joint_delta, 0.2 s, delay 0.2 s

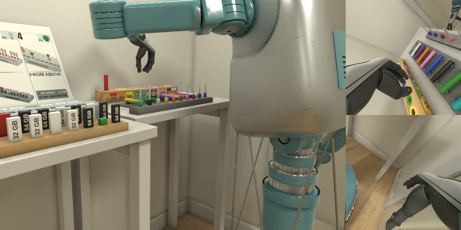R joints -31 10 0 79 -26 4 35, 151 -290 422, 1 0 -100, 100 1 1, 96, tips 15 -12 123, 21 106 124, 4 106 125. L joints 86 66 -64 111 97 -60 -39, 531 241 933, 28 2 -96, -25 97 -5, 20, tips 15 -29 124, 24 -65 126, 6 -65 125. Torso joints 198. Base. Camera -417 802 962, 78 -59 -19, -60 -80 2

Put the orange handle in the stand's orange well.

R500500500500500501500500t500500500i500500500 L512330491374568426571501t500500500i500500500m499501500 B500500500
